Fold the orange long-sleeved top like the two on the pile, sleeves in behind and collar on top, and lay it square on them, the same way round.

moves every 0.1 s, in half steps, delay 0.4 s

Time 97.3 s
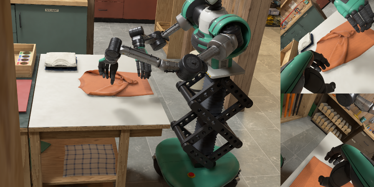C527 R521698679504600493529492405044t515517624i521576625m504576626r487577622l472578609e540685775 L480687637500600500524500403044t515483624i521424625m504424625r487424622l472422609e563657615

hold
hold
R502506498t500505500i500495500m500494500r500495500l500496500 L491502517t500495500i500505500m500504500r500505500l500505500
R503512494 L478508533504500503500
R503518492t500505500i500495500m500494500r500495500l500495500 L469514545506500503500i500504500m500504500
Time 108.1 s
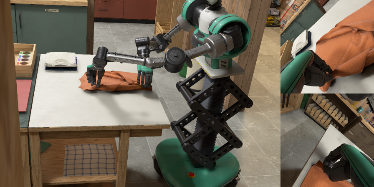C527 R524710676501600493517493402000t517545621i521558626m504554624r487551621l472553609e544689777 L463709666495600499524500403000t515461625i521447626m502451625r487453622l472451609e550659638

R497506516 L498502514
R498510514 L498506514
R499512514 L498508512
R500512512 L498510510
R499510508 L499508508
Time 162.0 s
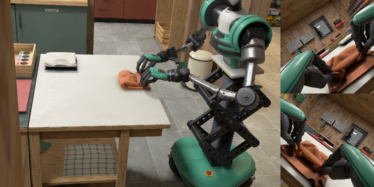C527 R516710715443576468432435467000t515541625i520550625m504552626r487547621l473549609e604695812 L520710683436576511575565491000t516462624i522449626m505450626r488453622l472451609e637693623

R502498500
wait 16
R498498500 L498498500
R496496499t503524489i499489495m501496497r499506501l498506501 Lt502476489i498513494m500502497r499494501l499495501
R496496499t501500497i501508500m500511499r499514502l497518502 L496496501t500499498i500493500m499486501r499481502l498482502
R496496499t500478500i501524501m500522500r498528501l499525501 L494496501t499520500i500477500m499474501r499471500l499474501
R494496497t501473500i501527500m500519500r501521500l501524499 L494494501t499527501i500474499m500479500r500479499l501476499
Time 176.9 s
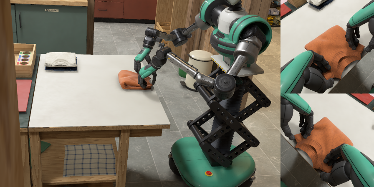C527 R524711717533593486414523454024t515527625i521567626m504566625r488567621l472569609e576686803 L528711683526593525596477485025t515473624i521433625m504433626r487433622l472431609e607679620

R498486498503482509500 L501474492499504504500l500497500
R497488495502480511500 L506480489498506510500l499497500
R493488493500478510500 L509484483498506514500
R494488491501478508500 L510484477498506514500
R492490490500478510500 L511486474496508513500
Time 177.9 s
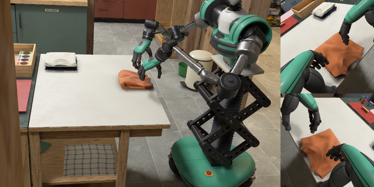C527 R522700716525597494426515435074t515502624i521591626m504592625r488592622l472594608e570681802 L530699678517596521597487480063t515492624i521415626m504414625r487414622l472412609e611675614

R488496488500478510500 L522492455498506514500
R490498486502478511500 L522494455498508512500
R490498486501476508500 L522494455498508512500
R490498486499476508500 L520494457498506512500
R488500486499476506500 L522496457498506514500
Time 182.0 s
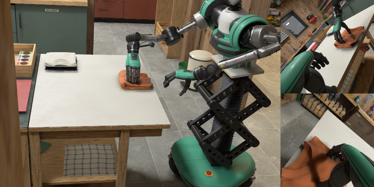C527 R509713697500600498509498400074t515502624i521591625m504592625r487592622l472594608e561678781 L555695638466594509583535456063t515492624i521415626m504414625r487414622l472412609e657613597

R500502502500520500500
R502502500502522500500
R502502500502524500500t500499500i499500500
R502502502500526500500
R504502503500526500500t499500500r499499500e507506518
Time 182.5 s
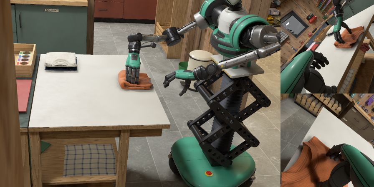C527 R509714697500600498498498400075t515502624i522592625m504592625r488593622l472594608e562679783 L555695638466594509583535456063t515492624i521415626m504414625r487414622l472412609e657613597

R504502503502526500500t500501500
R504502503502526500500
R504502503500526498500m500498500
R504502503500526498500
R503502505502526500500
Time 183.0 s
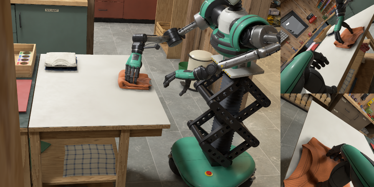C527 R510714697499600498475498403075t515502624i521592626m504593625r487592622l472594608e565681787 L555695638466594509583535456063t515492624i521415626m504414625r487414622l472412609e657613597

R505502505502524500500
R504502503500518500500
hold
Rm499497500
Ri501501500
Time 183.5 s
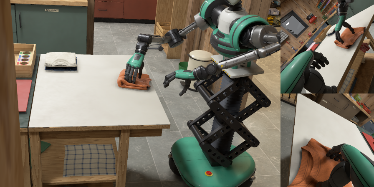C527 R511714698499600498456498410075t515502624i521591626m504593625r487592622l472594608e567683789 L555695638466594509583535456063t515492624i521415626m504414625r487414622l472412609e657613598

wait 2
R500502502500500500500
R499504504496500501500i500501499m500497500
R501506504493502503500
R502506502493502503500
R500504502496504501500
R500504500500508500500t501500500
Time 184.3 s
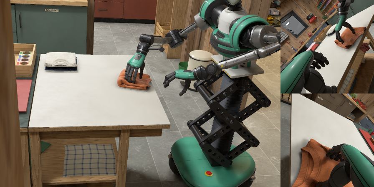C527 R511714698498600497451497413074t515502624i521591626m504592625r487592622l472594608e568684789 L555695638466594509583535456063t515492624i521415626m504414625r487414622l472412609e657613598

R500504500500514500500r501500500
R502504498500518500500t501500500i500501501m501499500
R502504498500520500500
R502502498500524500500m500499500
R504504499500526500500r499500500
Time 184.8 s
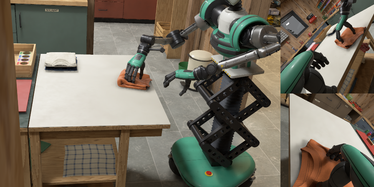C527 R511714698496600493449492414074t515502624i521592625m504591625r487592622l472594608e570686791 L555695638466594509583535456063t515492624i521415626m504414625r487414622l472412609e657613598

R504504499500526500500
R504504499500524500500
R504504501502524500500t502500501i499500500m499500500
R506502499500526500500
R506504499500526500500t503500500
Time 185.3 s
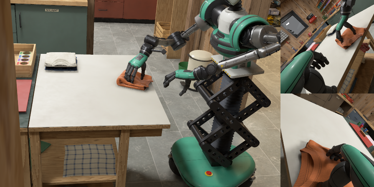C527 R511714698495600494434492425075t514502624i521592626m504591625r488592621l472594608e572688790 L555695638466594509583535456063t515492624i521415626m504414625r487414622l472412609e657613598

R506504501500526498500t502500500i500501500m500499500r500498500l500499500
R506504499500524498500t501504500i501498500m500498500r500495500l500496501
R506504499500526500500t501510500i500495500m500496500r500494500l500496501
R506502499500524500500i500495500l500497501
R506502501500516500500i500496500m500496500r500495500l500496501
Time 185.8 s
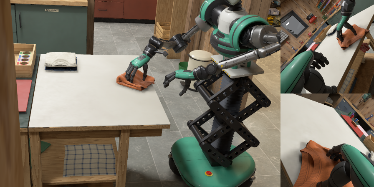C527 R512714698493600495420492441075t514502625i520592626m504591625r487593621l472594608e574691787 L555695638466594509583535456063t515492624i521415626m504414625r487414622l472412609e657613598

Rt501503500i500496500m500496500r500494500l500495500
Rm500496500r500494500l500495500
Rm500497500r500494500l500496500
Rt501500500m500497500
Rr500496500l500498500
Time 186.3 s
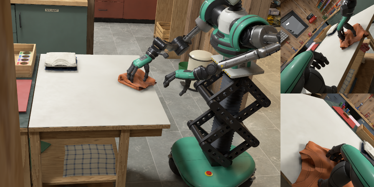C527 R514714698493600496410492457063t514510624i521588626m504588625r488587621l472588609e576693783 L555695638466594509583535456063t515492624i521415626m504414625r487414622l472412609e657613598

hold
Ri500499500l500499500
hold
Rt501499500i501500500m500500501r500499500l500501500
Rt501494500i500505500m500505500r500506501l500506500
Rt500490500i500509500m500511500r500513500l500514498
Rt500489500i500510500m500512500r500514500l500514497
Rt500490500i500508500m500510500r500512499
Rt501493500r500508499
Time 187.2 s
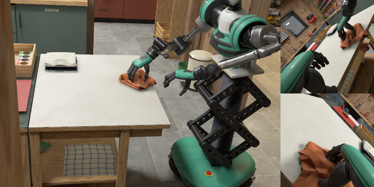C527 R514714698493600496410492457059t514510624i521585626m504583625r488580622l472581609e576693783 L555695638466594509583535456063t515492624i521415626m504414625r487414622l472412609e657613598

Rt501495499i500503499m501504499
Rt501498500m501501500r500499500l500499500
Rt501505500i500498500m500498500r500494500l500497501
Rt501511501i500494501m500495500r500493500
Rt501511501
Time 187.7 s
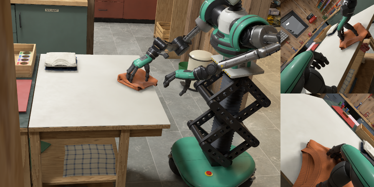C527 R514714698493600496410492458084t514498625i521597626m504597625r488598621l472596607e576693783 L555695638466594509583535456063t515492624i521415626m504414625r487414622l472412609e657613598

Rt500507501m500496501r500496500l500501500
Rt500503500r500496500l500501500
R498502500500502500500t500500499i500499500m500499500 L500500500
R500502500500504500500t500499500i500500499
R500502500500506500500t500499500m500499500r500498500l500499500
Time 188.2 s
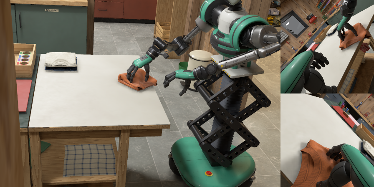C527 R514714698493600496410492458075t515504625i521593626m504594625r488593621l473590609e576693783 L555695638466594509583535456063t515492624i521415626m504414625r487414622l472412609e657613598

R502502500500508500500r500497500l500498500
R504502501500510500500
R504502501500512500500t501499500
R504502501500514500500
R504502501500512500500
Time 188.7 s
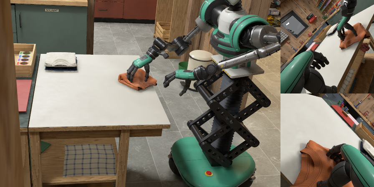C527 R514714698493600497409492460073t514504625i521593625m504592625r488590621l473590609e576693783 L555695638466594509583535456063t515492624i521415626m504414625r487414622l472412609e657613598

hold
hold
hold
hold
Rt501499500
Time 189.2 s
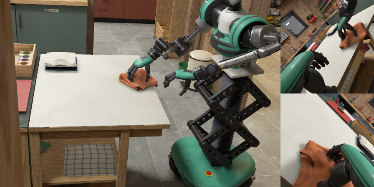C527 R515714698493600497405492469073t514504625i521593625m504592625r488588621l474585610e577694781 L555695638466594509583535456063t515492624i521415626m504414625r487414622l472412609e657613598

hold
R500502502500502500500
R499502504500504500500
R501504506500508500500
R501502508500512500500
R500502512500514500500
R502502513500514500500
R501502514500516500500
R501502514500518500500e500500498
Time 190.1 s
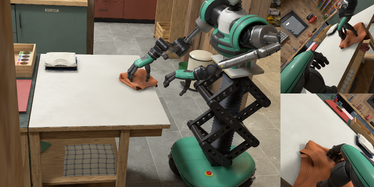C527 R515714698492600498404492472074t515503625i521593625m504592625r488588621l474585610e577694780 L555695638466594509583535456063t515492624i521415626m504414625r487414622l472412609e657613598

R501502514502518500500
R503502515502518500500
R505502515500518500500
R506502513500518500500
R506502513500518500500
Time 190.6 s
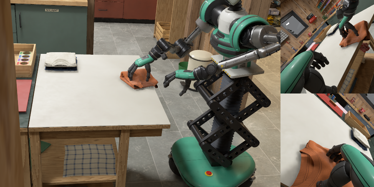C527 R515714701492600498402492484074t515503625i521593625m504592625r488588621l474585610e579695780 L555695638466594509583535456063t515492624i521415626m504414625r487414622l472412609e657613598

R506502513500518500500
R506502513500516500500
R506502511502516500500
R506502511502516498500
R506502509500514498500
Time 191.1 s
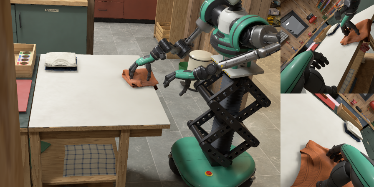C527 R516714705492600500400492500074t516503625i521593625m504592625r488588621l474585610e580696779 L555695638466594509583535456063t515492624i521415626m504414625r487414622l472412609e657613598

R507502507500512500500
R505502507500510500500
R505502507500508500500
hold
hold
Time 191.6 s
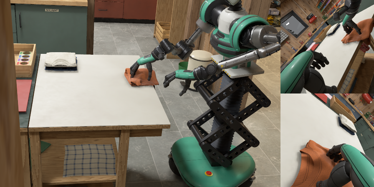C527 R517714708493600501401493513074t516503625i521593625m504592625r488588621l474585610e581697777 L555695638466594509583535456063t515492624i521415626m504414625r487414622l472412609e657613598

R502502500500502500500
hold
hold
hold
hold
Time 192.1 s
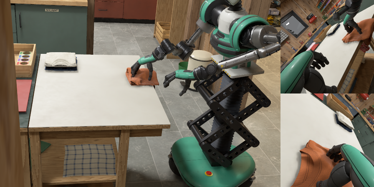C527 R518714709492600501402492518074t515503625i521593625m504592625r488588621l474586610e582697776 L555695638466594509583535456063t515492624i521415626m504414625r487414622l472412609e657613598

hold
hold
R500484502t500499500r499500501
R500466502t500496500i500502501m500502500r499504501l499507498
R500454502500496502500t500494500i500505501m500505500r500509500l499509497
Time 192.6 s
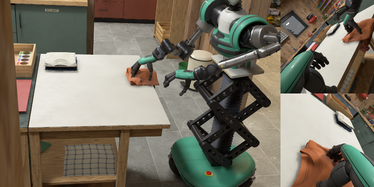C527 R518714709492600501402492519074t515503625i521593625m504592625r488588621l474586610e582697776 L555695638466594509583535456063t515492624i521415626m504414625r487414622l472412609e657613598

R500452502497490504500t500493499i500505500m500506500r500510500l500508497
R501458504495484503500l499507497
R501464508493478505500m500502500e492494531
R502468511493476505500l499504498
R501468514493476505500
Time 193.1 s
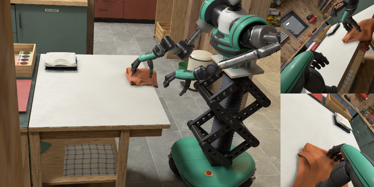C527 R518709709492600501402492518080t515499625i521596626m504594626r487592622l473592608e580696775 L555695638466594509583535456063t515492624i521415626m504414625r487414622l472412609e657613598

R501472518493476505500
R500476522493476507500
R502480525493476507500
R501484527493476505500
R501486529493478505500
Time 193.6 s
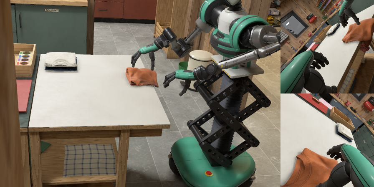C527 R519699711488599494401488500088t515495624i521599625m504598626r487599622l472596606e579695783 L555695638466594509583535456063t515492624i521415626m504414625r487414622l472412609e657613598

R499490528493480505500
R500494522493482503500
R501498518495486503500
hold
R501500504
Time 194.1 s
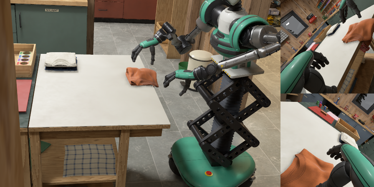C527 R519694717485598485404482480088t515495624i521599625m504598626r487599622l472596607e582694795 L555695638466594509583535456063t515492624i521415626m504414625r487414622l472412609e657613598

hold
hold
B499499500
B493495500
B482488500
L505496505498500502500 B470481500
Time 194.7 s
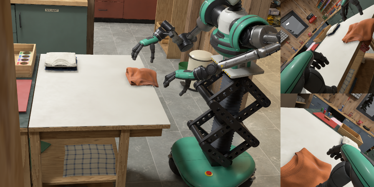C527 R519693720484597481407479471088t515495624i521599625m504598626r487599622l472596607e585693802 L555695638466594509583535456063t515492624i521415626m504414625r487414622l472412609e657613598

L509492508 B463477500
B462475500
B466478500
B475484500
B488492500
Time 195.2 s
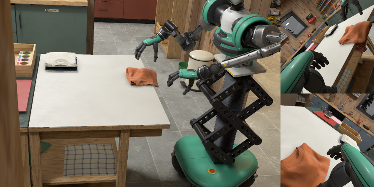C527 R525694727485597481406480471088t515495624i521599625m504598626r487599622l472596607e591693808 L562695645466594509583534456063t515492624i521415626m504414625r487414622l472412609e663613603

hold
hold
hold
hold
hold
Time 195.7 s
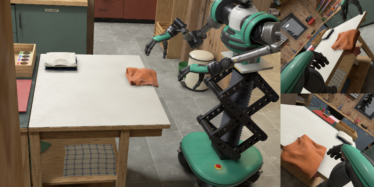C527 R537693739484597480407479471088t515495624i521599625m504598626r487599622l472596607e603693820 L573694656465593508583535456063t515492624i521415626m504414625r487414622l472412609e676614615

hold
hold
R504502503497500504500 L498502500504498503500t500502500i500498500m500498500r500498500l500498499
R511504506495500507500 L500502500507498505500t500508500i500492500m500493500r500492500l500493498
R521506510490500512500 L500502502510496510500t500513500i500488500m500487500r500487500l500490496
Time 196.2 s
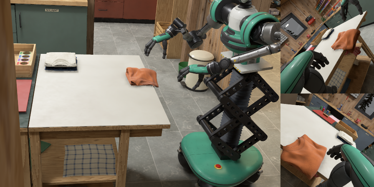C527 R537693739484597481406479471088t515495624i521599625m504598626r487599622l472596607e603693820 L573694656465593508583535456063t515492624i521415626m504414625r487414622l472412609e676614615

R524508513487500516500 L499504504514494511500t501515499i500485499m500484500r500484500l500489495
R526512513487500518500 L496504509518494513500t501513498i500488498m500487500r500490500l500490495
R526512515484500520500 L496508509520494514500t500508499r500493500l500494497e514550499
R526514515484498520500 L494510511520494516500e509544497
R524514513484498520500 L496512513518494515500i500499500e503532496
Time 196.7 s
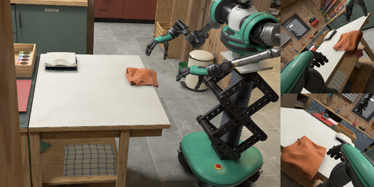C527 R539694739478595476408472473088t515495624i521599625m504598626r487599622l472596607e608694824 L572695656461591513582541460084t515502624i521404626m504404625r487403622l472404606e678618615

R523514510484500520500 L496514513518492515500
R521516510484500520500 L496514513520492516500
R521516510482500519500 L495514515520492514500
R517516509482500519500 L495514517518494513500
R515516507484500520500 L494514519518494515500
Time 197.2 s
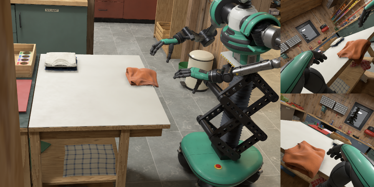C527 R545697743463585463415453477088t515495624i521599625m504598626r487599622l472596607e625693835 L570697659448582525577557472096t515513623i521394624m504394625r487394622l472396602e681630614

R511516506484498521500 L494516519520494516500
R509518504486498522500 L494518521520492516500
R508518503488498522500 L494518523520492514500
R506516501490498523500 L494518523520492514500
R504518501492496523500 L494516523518494515500
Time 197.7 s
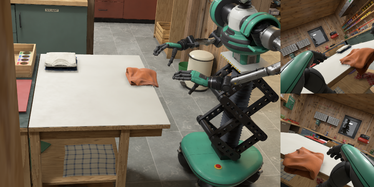C527 R549700744449571452425436484088t515495624i521599625m504598626r487599622l472596607e645693836 L568700664436569535569571488096t515513623i521394624m504394625r487394622l472396602e676635612

R502518500494496523500 L493518525515496517500
R502518500493494525500 L493518527511496518500
R504518501491494525500 L493520529504498521500
R504520501492496523500 L490520531500498524500
R504520501494496523500 L490522535496500524500
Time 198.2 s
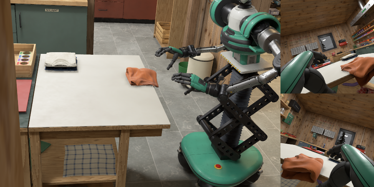C527 R550705745438555444440421489088t515495624i521599625m504598626r487599622l472596607e663696822 L566704670425552541559581505096t515513623i521394624m504394625r487394622l472396602e667644612

R502520498494494523500e494510468 L491524539496500524500
R502520498494494523500e482510485 L491524541495500526500
R500520500494496523500e476512496 L490526543496500524500
R500520500494496523500e471512501 L490524543496500524500
R502520498494496521500e468512506 L491524539496500522500
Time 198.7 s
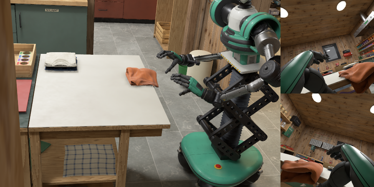C527 R551709745431537439459409492088t515495624i521599625m504598626r487599622l472596607e670699806 L564709678416536541542591507096t515513623i521394624m504394625r487394622l472396602e656657614

R502516498495496517500e472510507 L492520535497500518500
R500514498496496513500e475510504 L493518529498500514500e468532529
R500510498496496511500e477508504 L494514523498500512500
R500508498498498510500e481506507 L494510519498500510500
R500506498 L498506512
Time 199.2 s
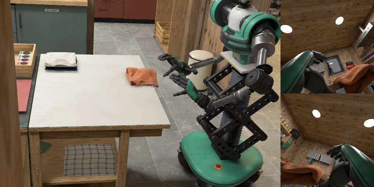C527 R551714744427519434478403496088t515495624i521599625m504598626r487599622l472596607e664702804 L561714688410518540522598504096t515513623i521394624m504394625r487394622l472396602e645671622

hold
L500500498500500500500
hold
hold
hold
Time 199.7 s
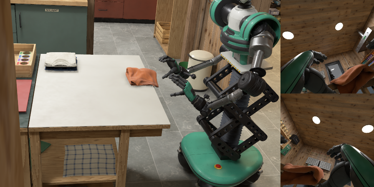C527 R551716744427512433486401498088t515495624i521599625m504598626r487599622l472596607e659703805 L559717693409512540514599502096t515513623i521394624m504394625r487394622l472396602e640677628

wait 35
R494502497 L497502508
R491504494e484502507 L492506513
R485504491e476504508 L486508520
R481506491e475506506 L481508525
R477506490e473508503 L479510527
R480506488e473506503 L479510525
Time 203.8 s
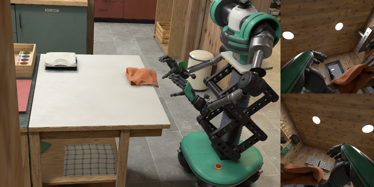C527 R551716744427512433486401497088t515495624i521599625m504598626r487599622l472596607e659704805 L559717694409511540514599502096t515513623i521394624m504394625r487394622l472396602e640677628

R480504488e473504501 L478508522
R480504488e474504499 L478506522
R480504488e474506499 L478506522
R478502488e473506501 L476504522
R480500486e473504501 L474502522
